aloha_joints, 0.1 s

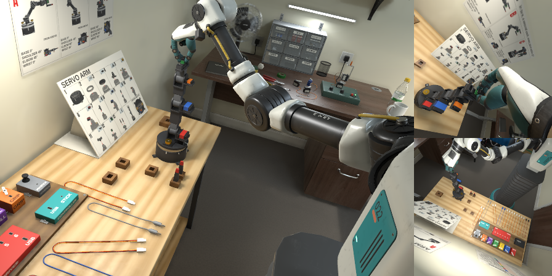R joints 64 41 63 21 -86 -27, 571 -621 402, 2 -34 -94, 100 -4 3, 7, tips 15 34 124, 24 55 126, 6 56 125, -11 43 56, -22 42 51. Torso joints 351. Base. Camera 263 329 758, 15 -82 -55, -94 -29 17
[1.116, 0.710, 1.104, 0.361, -1.497, -0.468, 0.07, 0.015, 0.034, 0.124, 0.024, 0.055, 0.126, 0.006, 0.056, 0.125, -0.011, 0.043, 0.056, -0.022, 0.042, 0.051, 0.351, 0.000, 0.000, 0.000]

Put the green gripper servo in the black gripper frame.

[1.104, 0.713, 1.110, 0.367, -1.492, -0.464, 0.00, 0.018, 0.055, 0.117, 0.021, 0.043, 0.121, 0.006, 0.048, 0.121, -0.011, 0.043, 0.056, -0.022, 0.042, 0.051, 0.351, 0.000, 0.000, 0.000]
